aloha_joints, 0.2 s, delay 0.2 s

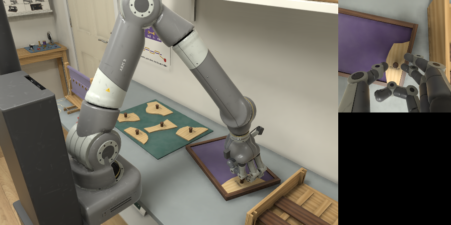R joints -7 24 -44 126 40 37 17, 488 -221 67, 26 0 -97, -19 -98 -5, 33, tips 0 -29 176, 30 33 178, 0 27 178, -30 -25 119. Torso joints 691. Camera -224 -632 733, 59 65 -48, 74 -67 -1
[-0.120, 0.418, -0.760, 2.206, 0.706, 0.652, 0.296, 0.22, 0.000, -0.029, 0.176, 0.030, 0.033, 0.178, 0.000, 0.027, 0.178, -0.030, -0.025, 0.119, 0.691]

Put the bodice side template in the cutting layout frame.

[-0.239, 0.296, -0.723, 2.248, 0.554, 0.669, 0.240, 0.21, 0.000, -0.029, 0.176, 0.030, 0.033, 0.178, 0.000, 0.027, 0.178, -0.030, -0.026, 0.118, 0.691]
